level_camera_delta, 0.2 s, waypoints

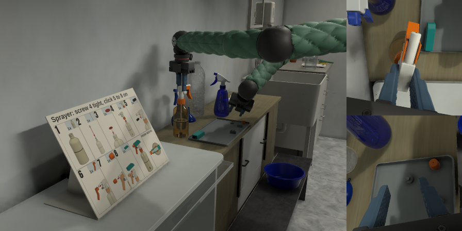R 316 455 1650, -10 69 72, 93 33 -19, 44. L 38 306 1507, 0 100 1, 76 0 -65, 17. Base. Camera 535, 0 28 96, 100 0 0

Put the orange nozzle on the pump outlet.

R540522526501480469500 L500499500500500500483
